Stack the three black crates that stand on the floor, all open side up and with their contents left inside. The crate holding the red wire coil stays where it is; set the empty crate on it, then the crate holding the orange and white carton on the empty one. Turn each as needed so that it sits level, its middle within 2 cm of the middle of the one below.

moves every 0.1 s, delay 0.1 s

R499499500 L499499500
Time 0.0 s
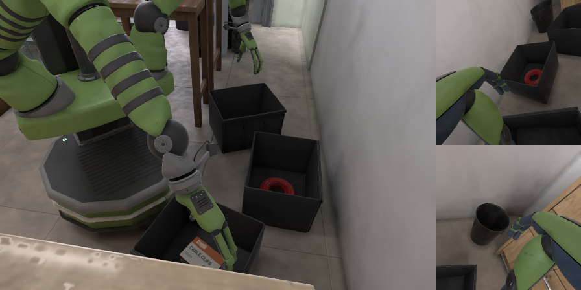C543 R495645326500600500558500418118t515472641i523610644m506610644e422528392 L537658559500600500442500582118t515527641i523390644m506390644e502519546

R499501500 L499501500
R499506500e500507500 L499506500e500507500
R499513500e500515500 L500513500e500515500
R499522500e500523500 L500521500e500523500
R499528500e502528501 L500528500e502528501
R500531500e503530501 L499531500e503531503
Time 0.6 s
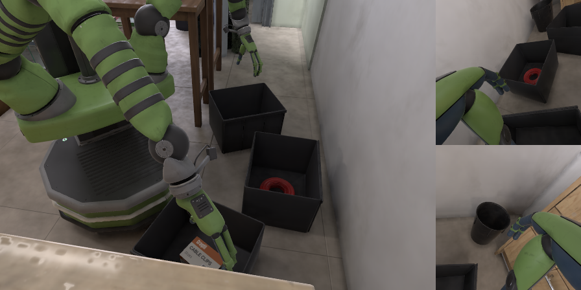C543 R495649326500600500558500418118t515472641i523610644m506610644e422532392 L537662559500600500442500582118t515527641i523390644m506390644e502523546

R500529500e503529501 L499529500e502530502
R500526500e501527501 L499526501e501527501
R499524500e500525501 L499524501e500526500
R499524501e500525500 L499525500e500527500
R499525501e500526500 L499525500e500527500
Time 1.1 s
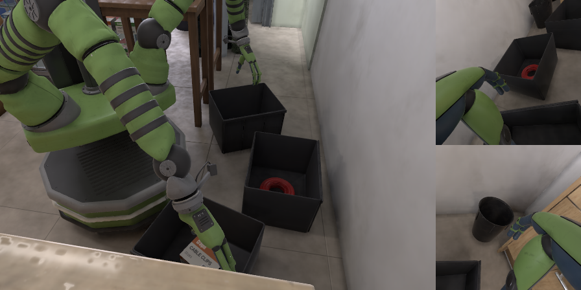C543 R495661326500600500558500418118t515472641i523610644m506610644e422544392 L537674560500600500442500582118t515527641i523390644m506390644e502535546

R499525500e500527500 L499526500e500527500
R499526500e500527500 L500525500e500527500
R499526500e500527500 L500526500e501527500
R500525500e500526500 L500524500e500526500
R499523500e500525500 L499523500e500525500
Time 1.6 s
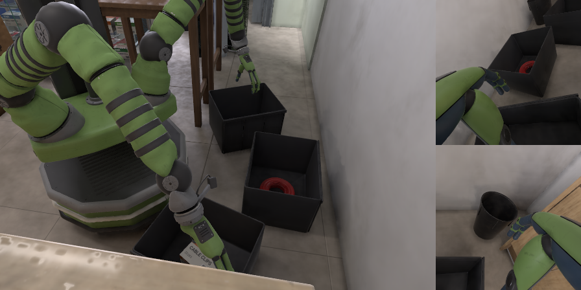C543 R495673326500600500558500418118t515472641i523610644m506610644e422555392 L537686559500600500442500582118t515527641i523390644m506390644e502547546

R500519500e498522500 L499519500e498522498
R499512500e497516500 L499513500e498516498
hold
hold
hold
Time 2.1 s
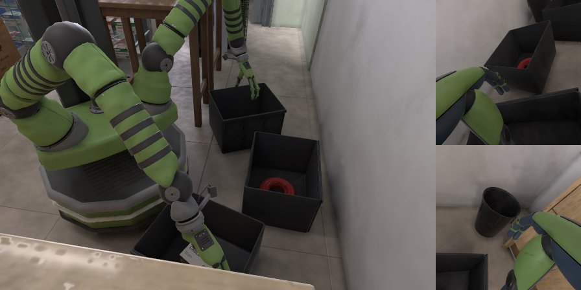C543 R495680326500600500558500418118t515472641i523610644m506610644e422564392 L537694560500600500442500582118t515527641i523390644m506390644e502555546

hold
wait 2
Rt500504502i500495500m500495500 L505499499499501500500t500496502i500505500m500505500
Rt500510502i500490500m500489500 L511499498497502500500t500490502i500511500m500511500
Rt500510502i500488500m500488500 L521500495494504501500t500490502i500512500m500512500
Rt500509503i500488500m500488500 L529502493491506501500t500492503i500512500m500512500
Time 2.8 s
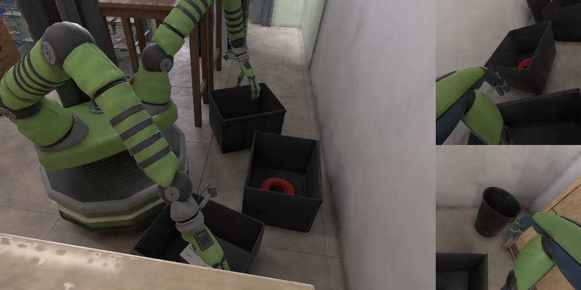C543 R495680326500600500558500418113t515477642i523605644m506605644e422564392 L538694559500600499443501582113t515523642i523395644m506395644e502555546

Rt500509502i500488500m500488500 L540504491487508502500t500492502i500512500m500512500
Rt500510500i500488500m500488500 L547506491484509502500t500491499i500512500m500512500
Rt500506498i500488500m500488500 L550509490482510504500t500495498i500512500m500512500
Rt500503499i500488500m500488500 L550513490482510505500t500497498i500512500m500512500
Ri500488500m500488500 L546518491482510505500t500494499i500512500m500512500
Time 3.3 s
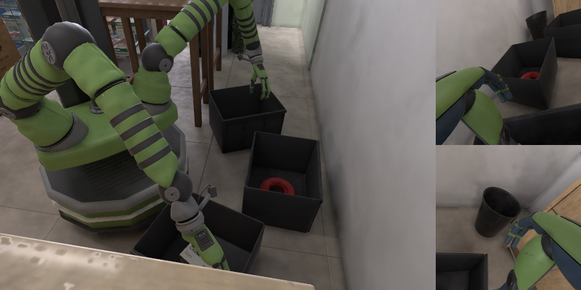C543 R495680326500600500558500418080t515488646i523584644m506584644e422564392 L557696554494597478453517587081t515513646i523417644m506416644e515574550

Rt500510500i500488500m500488500 L541522492483509505500t500489500i500512500m500512500
Rt500509501i500489500m500489500 L532525494485508505500t500490501i500511500m500511500
Rt500508501i500495500m500495500 L523525495488506505500t500491501i500505500m500505500
Rt500509501i500497500m500496500 L514522497492504503500t500489502i500503500m500503500
Rt500511501 L506517499495502502500t500488501
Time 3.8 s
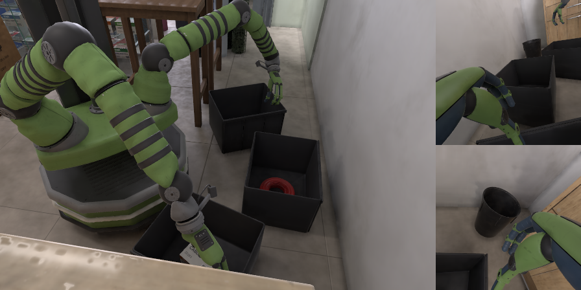C543 R495680326500600500558500418053t515500645i523568644m506569644e422563392 L571705550481589458462533587052t515498645i523432644m506431644e524603554

Rt500512501 L502509500t500496501
Rt500502501i500497500 Lt500495501i500505499m500503499
Rt500508501i499493498m500497499 Lt500498500i500501500m500501500
Rt499504500i500500499m500501500 Lt500496500i500499500
Rt500507500i500498499m500499499 Lt500497500
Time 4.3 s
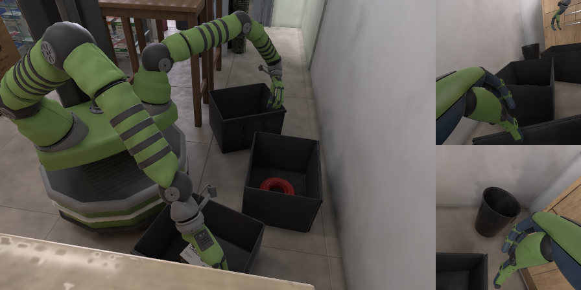C543 R495680326500600500558500418040t515511647i523565643m506566644e422563392 L572709549479587456463535586040t515489647i523435643m506434643e524607554

Rt500500499i501504501m500502500 Lt500496500i500502499m500501499
Rt500499500 Lt500490501i499507498m500503499
Lt499499500i500499500m500499500
L499498501i500497501
hold
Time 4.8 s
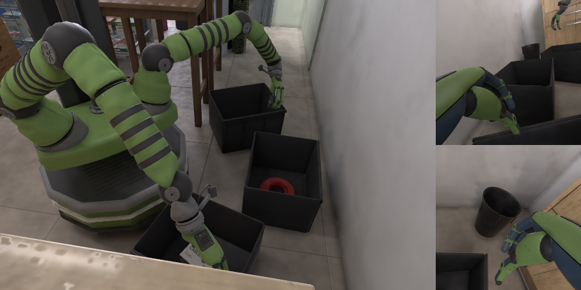C543 R495680326500600500558500418037t515515647i523567643m506567643e422564392 L572709549480587456463535586032t515482647i523436643m506434643e524607554

hold
Lt500501500
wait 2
L500503500
L500507500e499510504
L500516500
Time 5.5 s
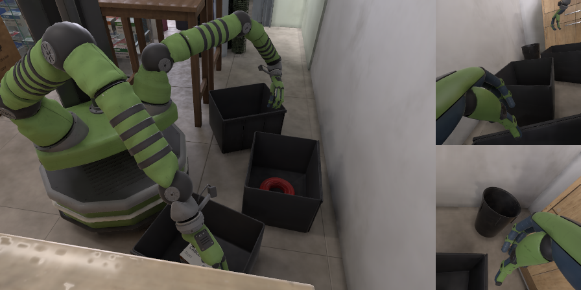C543 R495681326500600500558500418037t515514647i523567643m506567643e422564392 L572710550479587456463535586038t515486647i523433644m506433643e524608555

L499522501
L500527501
L499529501t500498500i500502500m500502500
L500527500t500496500i500505500m500504500
L500523500t500493500i500507500m500507500
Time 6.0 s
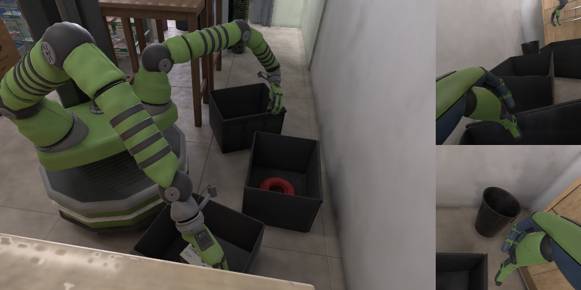C543 R495680326500600500558500418037t515514647i523567643m506567643e421564392 L572720550479587456463535586036t515485647i523434644m506434643e524616556

L500516500t500489500i500510500m500511500
L499510500t500494501i500503499m500502500
L500504500t500499500i500501500m500501500
Lt500497499i500502500m500503500
L500500500t501493500i499505499m500504499
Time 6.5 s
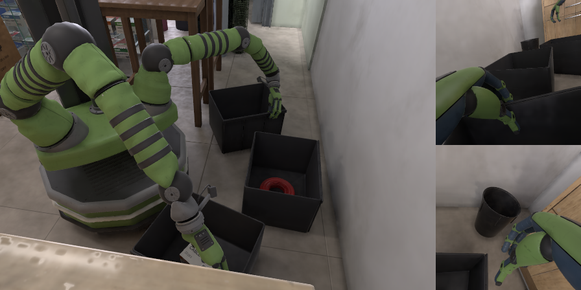C543 R495680326500600500558500418037t515514647i523567643m506567643e421564392 L572726550479587456463535586020t515476647i523442643m506441644e524623556

Lt501500500i500501500m500501500
Lt500497499i500504500m500504500
Lt500502500
Lt500501500
Li500504500m500505500
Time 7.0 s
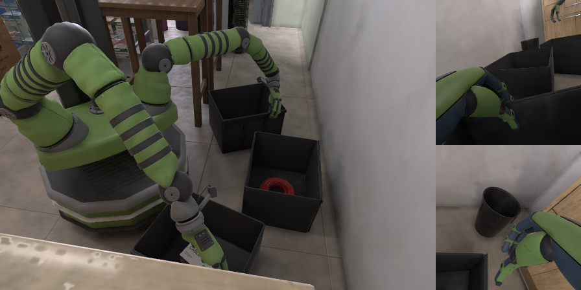C543 R495680326500600500558500418037t515514647i523567643m506567643e421564392 L572726550480587456463535586010t515474647i523449643m506449643e524624556

Li500504500
Li500504500m500505500
Lt500497500i500501499m500501499
Lt500486500i498506497m500503498
Lt501475498i497512494m500506496
Lt502473497i497515492m500508495
Li497516492m499510495
Lt502475497
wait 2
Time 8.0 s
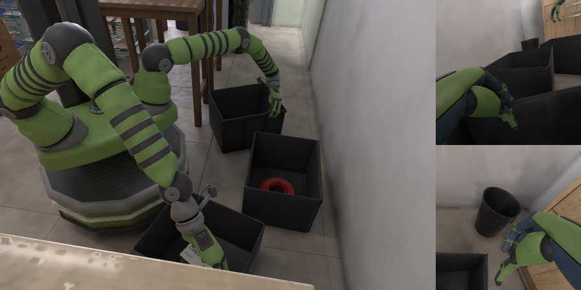C543 R495680326500600500558500418037t515514647i523567643m506567643e421564392 L572726550479587456463535586003t515469647i522451643m505451643e524623556

L498496497
L496494493500502500500
L492492486499504500500
R499498500 L488490480499506500500
L484491472499508500500e504477493
L480491466500510500500e507474489
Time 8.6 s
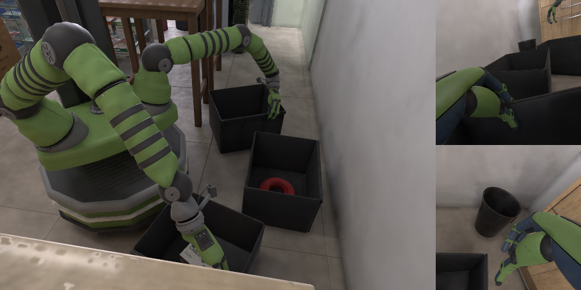C543 R495680326500600500558500418037t515514647i523567643m506567643e421563392 L569725545477587456467535587003t514470647i522452643m505451643e526617553

L478493461500512500500e508475486
L477494459500512500500
L477495460500512500500
L479496463500511500500
L482500469500509500500
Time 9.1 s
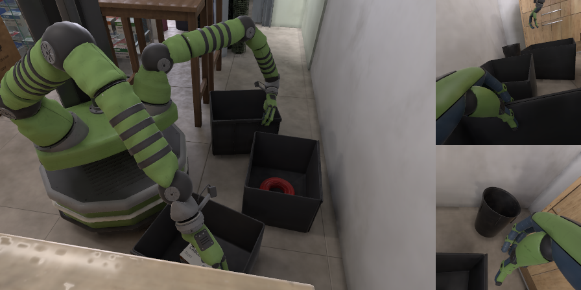C543 R495680326500600500558500418037t515514647i523567643m506567643e421563392 L559724529471587461481535592003t514470647i522452643m505451644e529608547

L487505476500507500500
L491506483
L494505489499503500500
hold
hold
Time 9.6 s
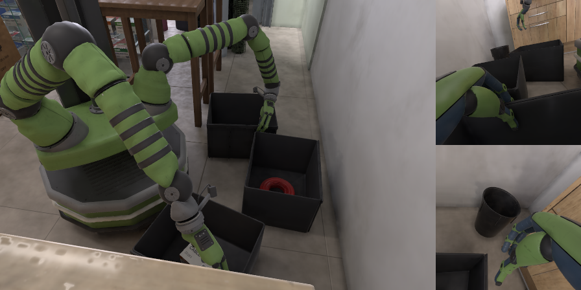C543 R495680326500600500558500418037t515514647i523567643m506567643e421563392 L554726521468587464489535593003t514470647i522452643m505451644e531607544

L498501498500500500500
Lt504474496i497514493
hold
Rt500497499i500503500m500503500 L498502498t503480498i498511495m500507496
Lt501494500i500504498m500503499
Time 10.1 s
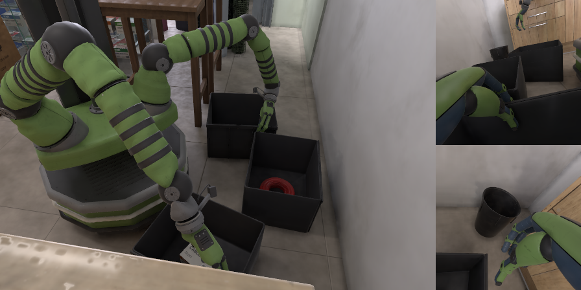C543 R495680326500600500558500418038t515514646i523567644m506568643e421563392 L554726521468587463490535593003t514470646i522452643m505451644e531607543

Rt500497500 L499501499t500501501i501500500m500499500
Lt500501501i500499500
Rt500498500 L498500499t500501501i500498500m500498500
L498499500t500501500i500497500m500497500
R500499501 L499497500t500503500i500496500m500496500
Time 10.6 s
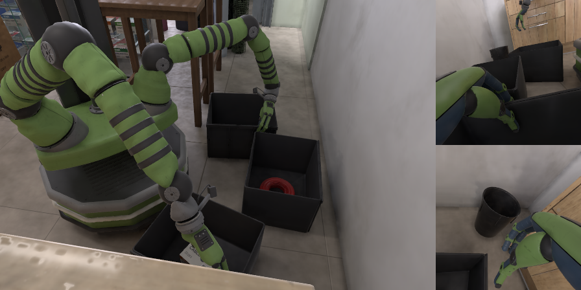C543 R495680326500600500558500418043t515511646i523570644m506570643e421563392 L554727520467587463489535593009t514473647i522450643m505450644e531607543

R502499504500498500500 L500495500
R505500509500496501500 L500493500
R510500517499492502500 L500490500i500497500m500497500
R515501525499489503500 L499487500t501502500i500494501m500494500
R521502535498484504500 L499481500t501509500i500489501m500489500e496485502
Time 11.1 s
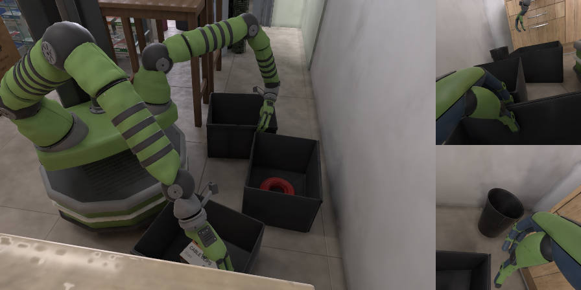C543 R497681330498600499562501422043t515511646i523570644m506570643e422563392 L554724520467587463489535593016t514476647i522445643m506445644e531605543

R525503542498481505500 L499476500t501509499i501489500m500489500
R526504547497479506500 L501474501499495497500
R525504548497479506500 L502475500497490494500
R524504548497480505500 L505478501496484491500t500501500
R523504548498480504500 L509480499496481490500
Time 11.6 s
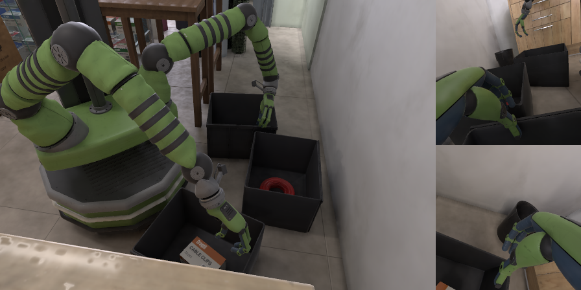C543 R509683350490599493583505445043t515511646i523570644m506570643e425565396 L555714520476588459483538591037t515484646i523433643m506433644e527594546

R521504548498480504500 L513481499497479489500
R520505548498480503500 L516482500498479489500
R519505548498480503500 L518483502499478489500
R518505549498480502500 L520484505500478490500
R517505549498480502500 L521484507501478491500
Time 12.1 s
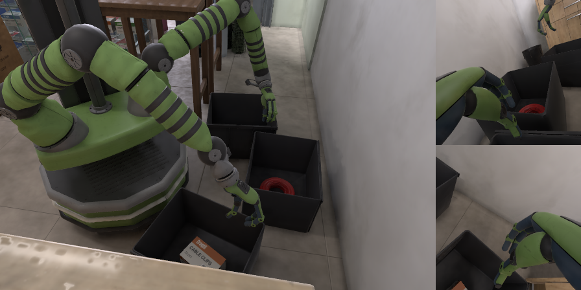C543 R517685368488598487595508469043t515511646i523570644m506570643e427567399 L562708520501588453464544582037t515485646i523433643m506433644e521586550

R516505549498480502500 L520486509502478491500e484483509
R515505548498481502500 L519487512503478491500e485485509
R514505548498481501500 L518488514504478492500e486485507
R513505548498481501500 L517488517505478493500e488485504
R512506549498481501500 L516489519506478493500
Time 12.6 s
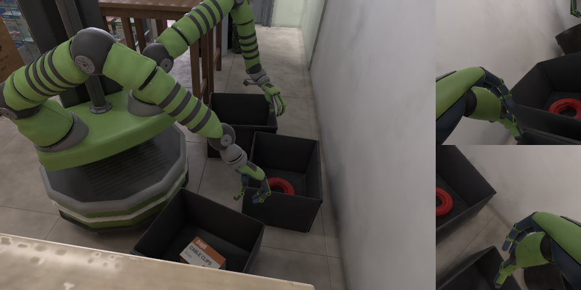C543 R525688390490597480599510500043t515511646i523570644m506570643e431571402 L573702525528588462443547567037t515485646i523433643m506433644e514577554

R511506548498482500500 L514490521506478494500
R510505548498482499500 L512491523506478494500
R509506548498482499500 L510492524507478495500
R509505548498482499500 L508493526507478496500m501500500
R508505547498483499500 L506493527508478497500
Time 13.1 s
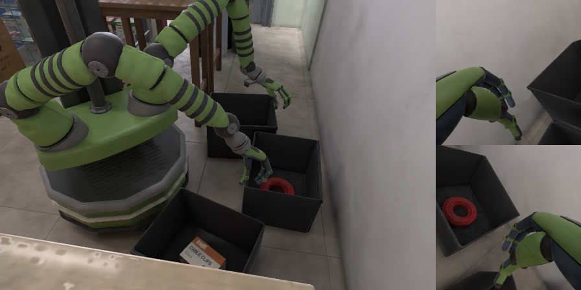C543 R530690410496597475596511526043t515511646i523570644m506570643e434575406 L580699536544588483427546550037t515485646i523433643m506433644e510572554

R507506546498483499500 L504494528508478497500
R507506546498483498500 L502494529508478497500
R506506546498483498500 L500495530508478498500
R505505546498484498500 L498495530508478499500
R505505546499484498500 L496496530508478500500
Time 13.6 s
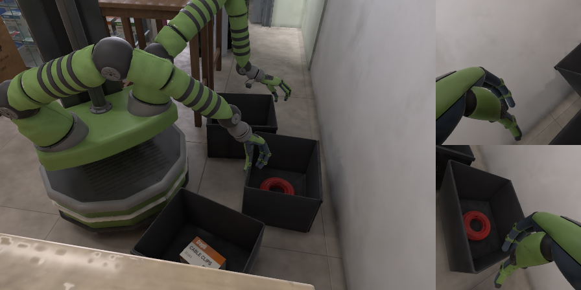C543 R534693430505596471587510549043t515511646i523570644m506570643e437579411 L581697550549587508415544529037t515485646i523433643m507433644e509568551

R504505545499484497500 L493497529508478500500
R504506543499484497500 L492497530508477501500
R503505544498485496500e507513510 L489498530508477501500
R503505543499485496500e507514510 L488498530508478502500
R502505543499486496500e506513512 L485499529508478502500
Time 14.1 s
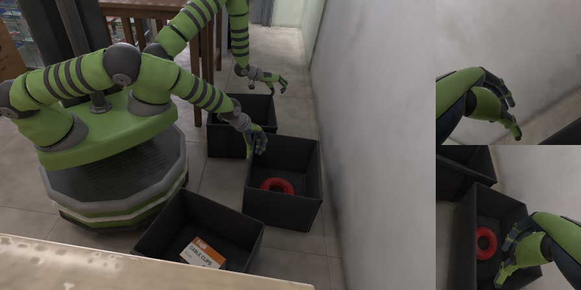C543 R537696447514595471575509566043t515511646i523570644m506570643e440584414 L578696563542585531409542507037t515485646i523433643m507433644e511566548

R502506542499486496500e506514513 L484499528507478503500
R501505543499486496500 L482500527507478503500
R501505542499486495500 L481500526506478503500e506503495
R501505541499486495500 L479501525506478503500e506504496
R500506541499486495500 L478501524505478503500e506505497
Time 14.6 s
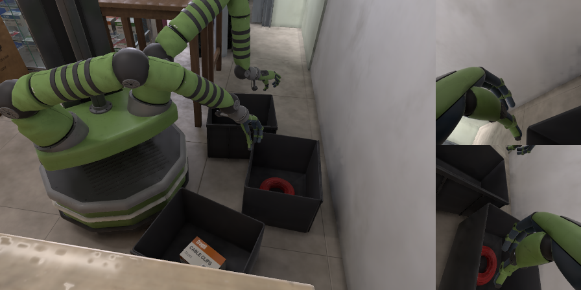C543 R538698465526593474560506580043t515511646i523570644m506570643e442589419 L570696576525583550410539482037t515485646i523433643m507433644e513566544

R500506540499487495500 L476502522505478503500e507506496
R500506539499487494500 L475502522504478503500
R500505538499488494500 L474503520504478504500
R499506538499488494500 L474503519503478503500
R499505538500488494500 L473504517503477503500
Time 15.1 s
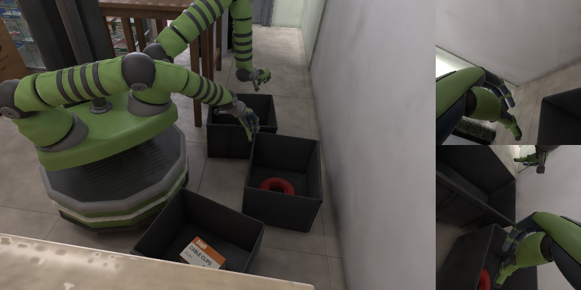C543 R540701484539590478542504590043t515511646i523570644m506570643e445596427 L558698587501580560419536453037t515485646i523433643m507433644e516568542

R499506537500488494500 L473506516502477503500
R499506536500488494500 L473507513502478503500
R499506535499489493500 L472507512501478502500
R499507534499489493500 L472507510501479502500e504511505
R498507534500489493500 L472509508500478501500
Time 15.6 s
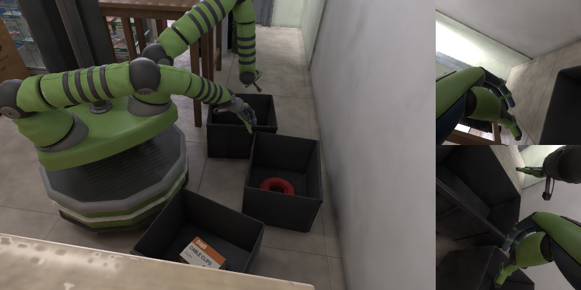C543 R540704500550585485526502596043t515511646i523570644m506570643e446603434 L545701593478578558438535430037t515485646i523433643m507433644e518572542

R499507532500490493500 L472510507499479501500
R498508531500490493500 L473511506499479500500
R499507530500491493500 L474511505499480500500
R498508528500492493500 L476512503499481499500
R499506523500493494500 L480510502498483499500
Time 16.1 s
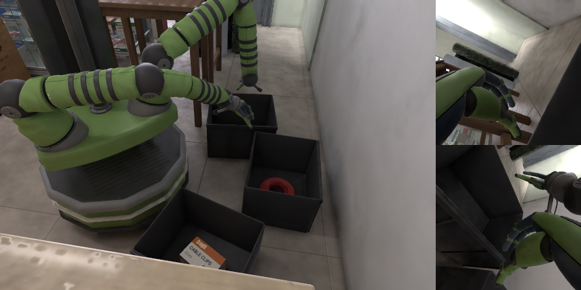C543 R541707513559581492514500599043t515511646i523570644m506570643e447609438 L533705595463579549459534415037t515485646i523433643m507433644e520576544

R498505519499494495500 L483509501498486499500
R500504512500496496500 L488506500499490499500
R499503509500497497500 L492504500500493499500
hold
hold
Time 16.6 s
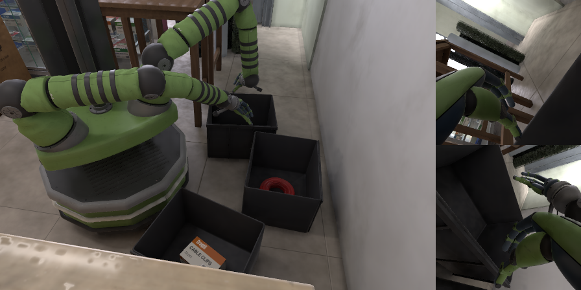C543 R541709520564577496506500600043t515511646i523570644m506570643e446614443 L527709595456580541476533409037t515485646i523433643m507433644e520579546

L499499500
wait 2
R499503500 L500503500
R498507500 L500508500
R498515500 L500516500e504516507
R498521500 L500522500500501500500
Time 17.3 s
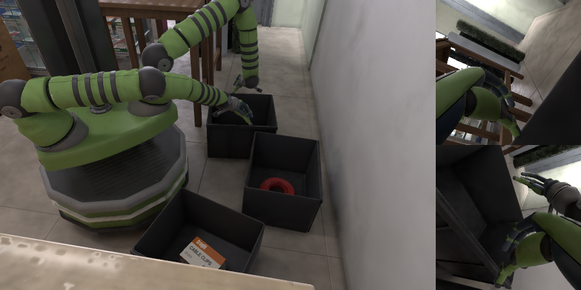C543 R541711520564577496506500600043t515511646i523570644m506570643e446615444 L527712595456580540476533409037t515485646i523433643m507433644e521582547

R499528499500501500500 L500526500
R499529499t500503500i500498500m500498500 L500529499t500497500i500502500m500503500
R499527500t500505500i500496500m500496500 L500527499t500495500i500504500m500505500
R500522500t500507500i500493500m500493500 L500522500t500492500i500507500m500507500
R500516500t500511500i500489500m500489500 L500516500i500510500m500510500
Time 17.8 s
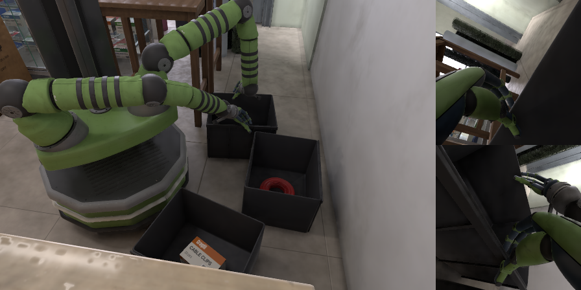C543 R541722520564577496507500600037t515515646i523567644m506567643e446623446 L527722595456580541475533409031t515482647i523436643m506436644e524591549

R500510499t500511500i500489500m500489500 L499510500t500495500i500504500m500505500
R499505500t500504500i499498499m500499500 L499505500t500495500i500504500m500505500
Rt500513500i499494498m500497499 Li499501500m500501500
Rt501521499i498490496m500496498 Lt500490500i499506498m499503498
Lt500496500i500504501m500504500
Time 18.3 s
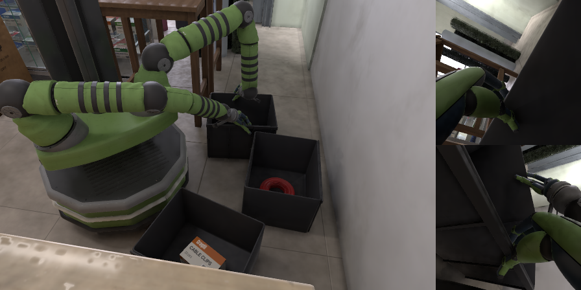C543 R541726520564577495507500600015t515527647i523556642m506558643e446629445 L527726595456580541475533409015t515474647i523444643m506444644e525595549

Rt502522498i498488495m500495498 L500499500t500501500i500503501m500504501
Rt502522497i498486494m500494497 Li500502501m500503501
Rt502524497i498484494m500492497 Li500505500m500505500
Li500505500m500506500
Lt500499500i500501499m500501499
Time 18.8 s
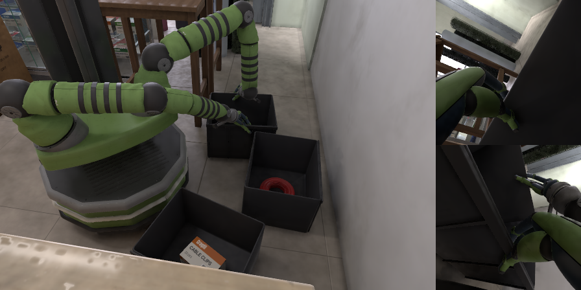C543 R541726520564577497507499600007t515533647i523555643m506556643e446629444 L527726595456580541475533409008t515473647i523450645m506450645e525595549

Lt501488499i498506496m500503497
Lt501477498i497511493m499506495
Lt502473497i497515492m499509495
hold
Lt502474497i497517493m500511496
hold
Lm500511495
hold
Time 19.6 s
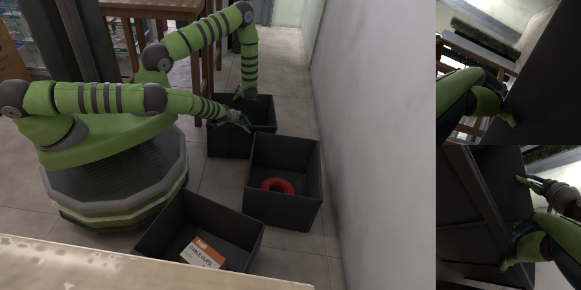C543 R541726520564577497506499600006t515534648i524555643m507556643e446629444 L527726595456580541475533409003t515468647i524451644m507450644e525595549

R500498501 L500498500
R500494501 L500494499
R500489501 L500489499
R500479501i497483493 L500479499
R500468502 L500469500500500500500e491474499
R500457501 L500458500e487463497
R500448502499501501500 L499449500500500499500e483455495
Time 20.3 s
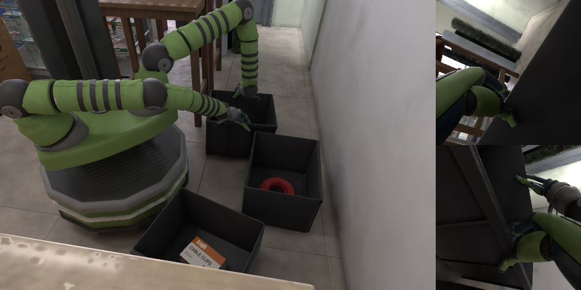C543 R540720520564577497506499600006t515534648i524555643m507556643e446620445 L527720595456580540475532409003t515468647i524451644m507450644e523588548

R502439501499501504500 L499440499500500498500e480447489
R502432501499501507500 L500432498500500497500e476442485
R502428501499501508500 L500428498500500497500e471440483
R501426501499500509500 L500427499500500497500
R501427501500500509500 L499429499500500497500
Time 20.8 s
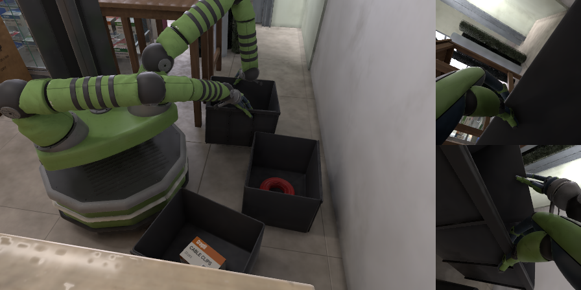C543 R541696520558581497506499600006t516533648i524555643m507556643e447612433 L527695595459582540476533409003t515468647i524451644m507450644e512563543

R501427500500501509500 L499429499500500496500
R502428498500501509500 L500429496500500496500
R504428493499501509500 L503431491500501496500t504474496i495517491
R505434483499503509500e496479502 L510436481500503496500
R505440472500506509500e496477495 L517443472500505496500
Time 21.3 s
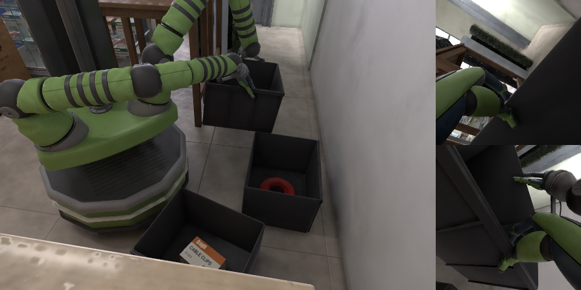C543 R541670519549587498506499600006t517534648i524554643m507555642e446605431 L527669594463584540478533408003t514468647i523451644m507450644e499545533

R501453462500511509500e495474484 L527455462500510497500
R498463456500516509500e492470476 L535466457500515497500
R492475455500520508500 L541478454500519497500
R490483457500522507500t499522496m499494499 L543485454499521497500
R488490461501523507500 L543492454499522497500
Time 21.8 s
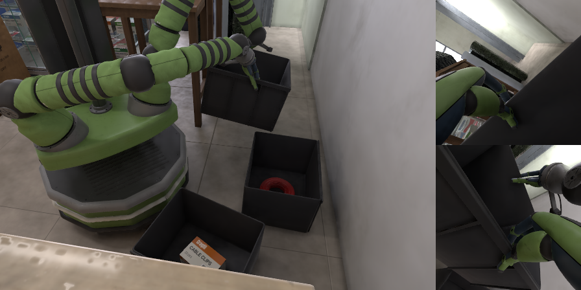C543 R541652503537592493522499598006t517534648i524554643m506555642e444594422 L539651580473585545465534413002t514468646i522451644m507450644e488534523

R487493466501523507500 L542495455499522497500
R486495469502523507500 L541497455499522497500
R486495472502523506500 L540497454499522497500
R486496475502523505500 L539497454499523497500
R486495478502523505500t498522496 L538497453498523497500
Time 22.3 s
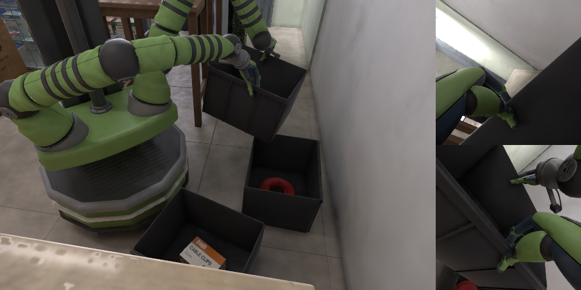C543 R535651486525596485555498584006t517533648i524554643m506555643e436576413 L560650559492586550438535430002t514468646i522451644m507450644e489534520

R487495481502523505500 L537497453498523497500
R488495483503524505500e487475508 L536497451498523497500
R489495485503524505500e488478511 L535497450498523498500
R490495486503523504500 L534497449498523498500e508505502
R491495488503523504500 L533497447498522498500e509506502
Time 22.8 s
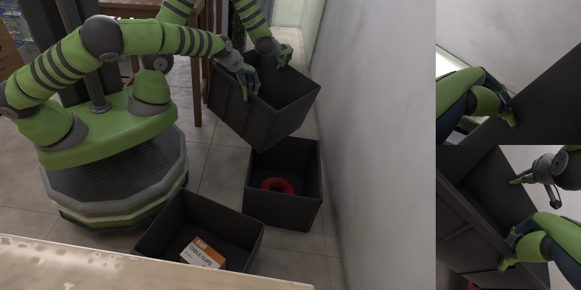C543 R530651479516597483577498564006t516533648i524554643m506555643e431566414 L575650541509587548420535451002t514468646i522451644m507450644e491534519

R492496489504523504500t497522496 L531496446498522498500
R494496490504523504500 L530496445497523498500
R496495490505523503500 L529497443497523498500
R498495491505523503500 L528497442497523498500
R500495491505523502500 L526497440497522498500
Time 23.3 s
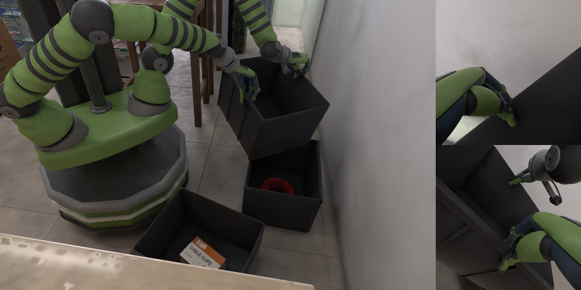C543 R526651474507599485594499535006t515534647i524554643m506555644e426559421 L589650517525588540409535479002t514468646i522451644m507450644e495537519

R502496491503522502500 L525497439498522499500
R504497491501521501500 L523497439499522499500
R507497489499521501500 L522498438501521500500t506475497e521515499
R509498488498520501500 L520499438502520499500e523517498
R511499487498519501500 L519500439502518499500
